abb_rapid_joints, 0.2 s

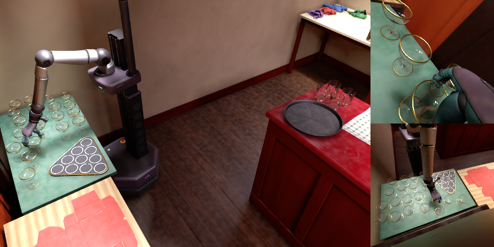R joints 7 73 -8 86 -52 -23 38, 621 -69 103, 0 0 -100, 98 19 0, 80, tips 15 -1 124, 24 94 125, 6 94 125, -9 40 58, -21 40 53. Torso joints 836. Base. Camera 893 1605 1483, -53 -53 -66, -71 70 0
MoveAbsJ [7.2,72.9,-7.9,85.8,-52.1,-23.3,37.6], vmax, fine, tool0;
g_MoveTo 80.2;
Set_thumb [14.9,-1.0,124.2];
Set_index [23.7,94.1,125.3];
Set_middle [6.1,94.3,125.1];
Set_ring [-9.4,40.0,58.4];
Set_little [-21.1,39.5,53.2];
Set_torso [835.9];
Set_base [0.0,0.0,0.0];

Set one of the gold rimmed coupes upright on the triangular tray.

MoveAbsJ [6.6,67.6,-7.2,90.9,-53.9,-23.2,37.5], vmax, fine, tool0;
g_MoveTo 65.7;
Set_thumb [15.3,10.9,125.1];
Set_index [23.4,87.8,125.5];
Set_middle [6.1,88.9,125.2];
Set_ring [-9.5,40.9,56.8];
Set_little [-20.7,39.8,52.2];
Set_base [-0.1,-0.1,0.0];
